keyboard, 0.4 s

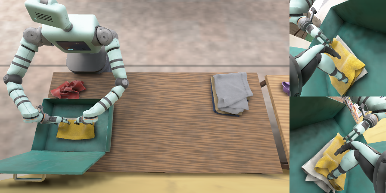R -568 1056 185, 0 99 -11, 100 0 -1, 64, tips 4 -5 104, 18 59 105, 3 83 105. L -416 1057 183, 0 99 -12, 100 0 -1, 64, tips 5 5 104, 18 -60 105, 3 -83 105. Base. Camera 1135, -1 94 33, 100 1 0

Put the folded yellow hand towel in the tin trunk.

R> d3 s1 x18 thumb 8 10 1 index 0 -10 0 middle 0 -11 0 L> a4 r1 w1 x17 thumb 8 -10 1 index 0 10 0 middle 0 11 0
